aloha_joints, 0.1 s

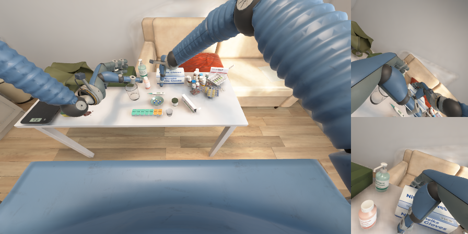R joints 106 -9 28 64 60 19 -56, 908 97 46, 18 27 -95, 98 -2 18, 147, tips 27 -11 198, 37 161 199, 7 161 199, -22 162 194. L joints 128 29 2 131 -33 75 61, 675 238 232, 57 -79 -23, -81 -58 -3, 154, tips 26 17 196, 37 -167 199, 7 -168 200, -22 -169 194. Torso joints 154. Camera 95 3 608, 59 -1 -81, -1 -100 0
[2.237, 0.507, 0.033, 2.293, -0.583, 1.307, 1.062, 1.00, 0.026, 0.017, 0.196, 0.037, -0.167, 0.199, 0.007, -0.168, 0.200, -0.022, -0.169, 0.194, 1.846, -0.165, 0.484, 1.118, 1.043, 0.334, -0.970, 0.96, 0.027, -0.011, 0.198, 0.037, 0.161, 0.199, 0.007, 0.161, 0.199, -0.022, 0.162, 0.194, 0.154]

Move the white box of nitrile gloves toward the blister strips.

[2.237, 0.507, 0.033, 2.292, -0.583, 1.307, 1.062, 1.00, 0.026, 0.017, 0.196, 0.037, -0.167, 0.199, 0.007, -0.168, 0.200, -0.022, -0.169, 0.194, 1.845, -0.149, 0.484, 1.124, 1.022, 0.322, -0.969, 0.95, 0.027, -0.011, 0.198, 0.037, 0.160, 0.200, 0.007, 0.161, 0.200, -0.022, 0.161, 0.194, 0.154]
